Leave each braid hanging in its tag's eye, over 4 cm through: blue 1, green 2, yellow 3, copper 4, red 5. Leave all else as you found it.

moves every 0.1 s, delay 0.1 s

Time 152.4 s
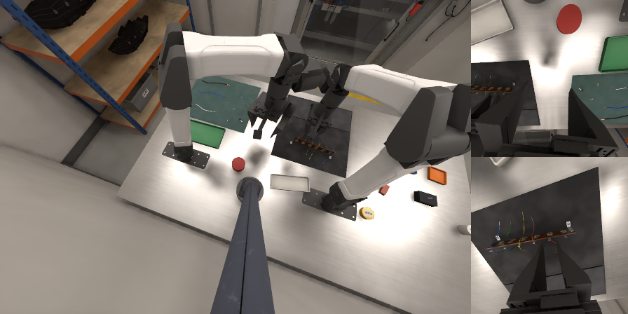C569 R571643326494599490412499548024 L522624324498600502419497558075

R491499485503500499500
R494499488
R496499493
hold
hold
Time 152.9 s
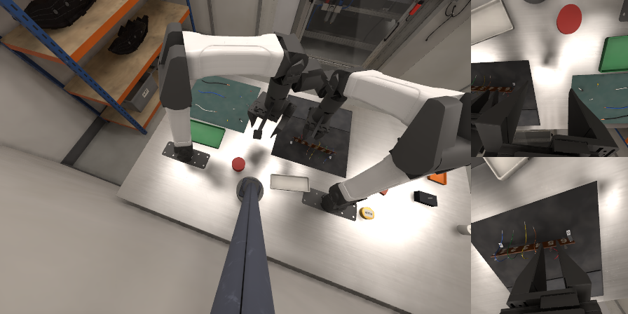C569 R568643321494600493412499548024 L522624324498600502419497558075

R500500500501500499476
hold
hold
hold
hold
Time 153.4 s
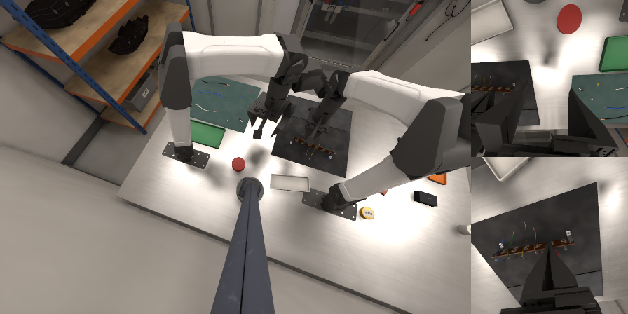C569 R568643321495600493412499548001 L522624324498600502419497558075

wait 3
R496500492501500500500
R492501484
R488505475500500500500
R486510471
R488512474
R492510481500500501519
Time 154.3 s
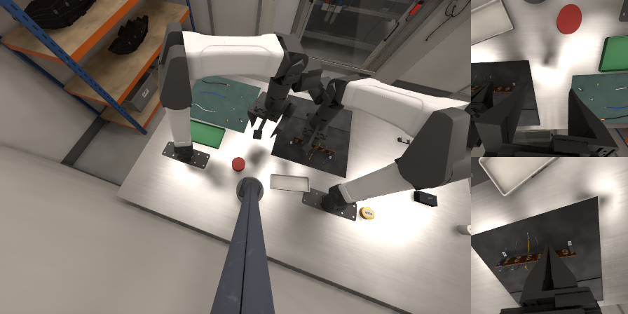C569 R565643315495600493412499548001 L522624324498600502419497558075

R496506490
hold
hold
hold
hold
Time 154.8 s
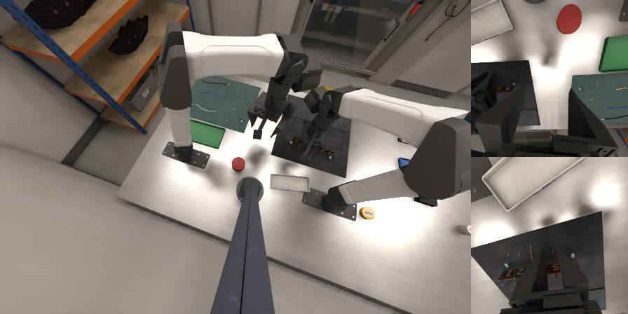C569 R562647309494600492412499548020 L522624324498600502419497558075

hold
hold
hold
hold
hold
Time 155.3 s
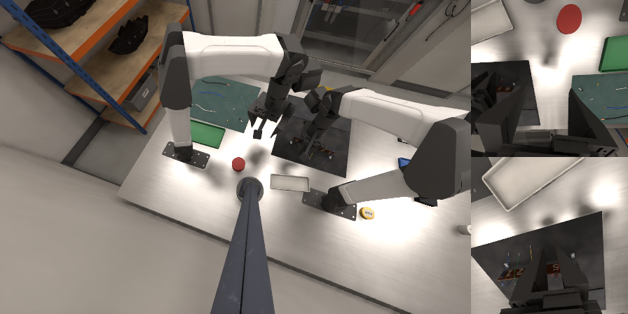C569 R562647309494600492412499548020 L522624324498600502419497558075

hold
hold
hold
hold
hold
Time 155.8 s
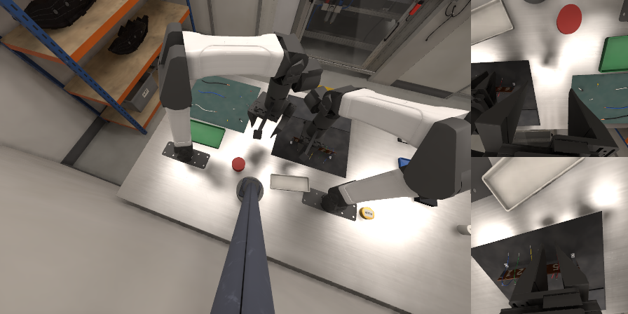C569 R562647309494600492412499548020 L522624324498600502419497558075

hold
hold
R498492500
R498484500501500500516
R498471501
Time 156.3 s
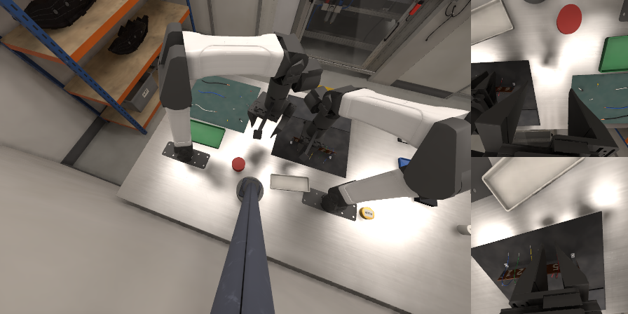C569 R562646309495600492412499547020 L522624324498600502419497558075

R499463501502500500540
R499460501
R499462500502500500540
R500467500502501499535
R500473500
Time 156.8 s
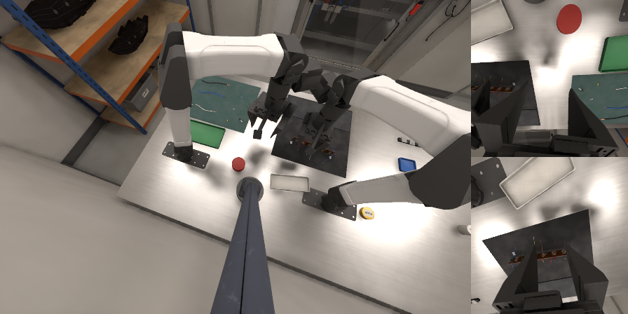C569 R562632309495600494412498547060 L522624324498600502419497558075

R500482500
R500490500501500500500
hold
hold
hold
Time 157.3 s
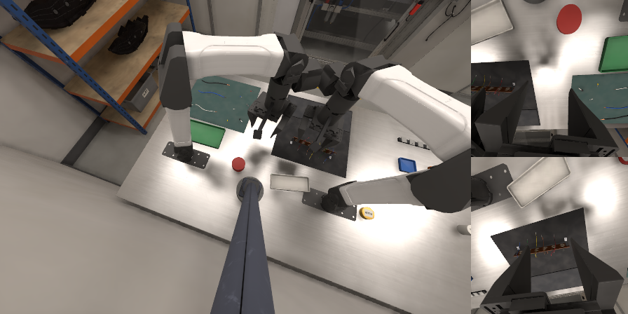C569 R562626309495600495412498548075 L522624324498600502419497558075

hold
hold
hold
hold
hold
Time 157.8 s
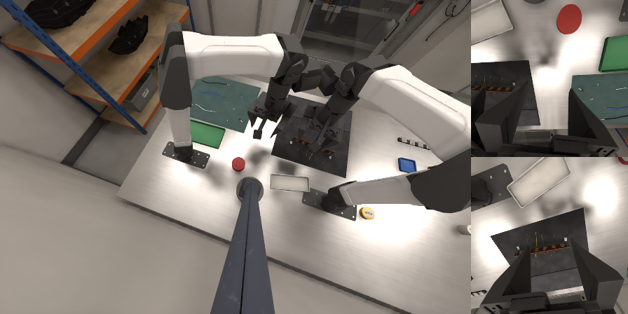C569 R562626309495600495412498548075 L522624324498600502419497558075

hold
hold
hold
hold
hold
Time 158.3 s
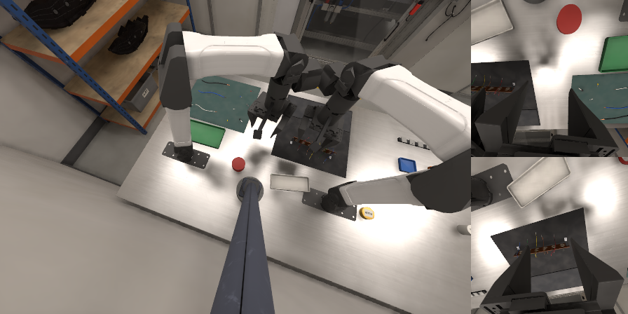C569 R562626309495600495412498548075 L522624324498600502419497558075

done
